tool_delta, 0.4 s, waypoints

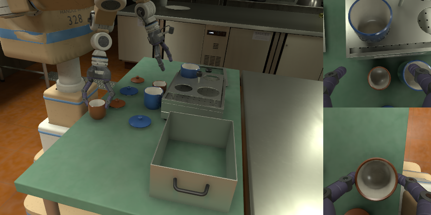R -223 483 847, -6 94 -33, -98 0 17, 60, tips 0 -40 146, 0 37 147. L 43 378 1056, 43 89 -13, -29 0 -96, 106, tips 0 62 146, 0 -61 147. Base. Camera 1343, 3 50 87, 100 -6 0

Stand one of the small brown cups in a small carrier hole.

R512480447504501487485t500531491i500456483 L445503548488499523499t500501500i500500500 B500500500
